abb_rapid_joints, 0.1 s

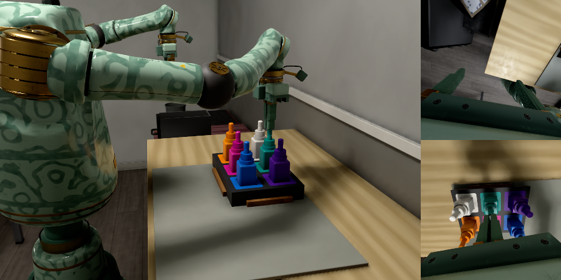R joints 82 -1 -62 54 109 -131 89, 572 -21 174, 0 0 -100, 11 -99 0, 4. L joints 125 87 -106 112 141 -126 70, 367 458 254, 1 0 -100, 0 -100 0, 110. Torso joints 367. Base. Camera 196 -868 449, 22 92 -33, 97 -24 -2
T_ROB_R: MoveAbsJ [82.1,-0.7,-61.6,53.8,108.9,-130.7,88.8], vmax, fine, tool0;
T_ROB_R: g_MoveTo 3.7;
T_ROB_L: MoveAbsJ [124.6,87.1,-106.0,111.8,140.7,-126.1,69.7], vmax, fine, tool0;
T_ROB_L: g_MoveTo 110.0;
Set_torso [367.2];
Set_base [0.0,0.0,0.0];

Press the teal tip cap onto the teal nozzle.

T_ROB_R: MoveAbsJ [81.0,-1.2,-61.5,52.5,106.4,-128.8,86.7], vmax, fine, tool0;
T_ROB_R: g_MoveTo 6.8;
T_ROB_L: MoveAbsJ [124.5,86.7,-106.1,111.4,140.6,-125.8,69.5], vmax, fine, tool0;
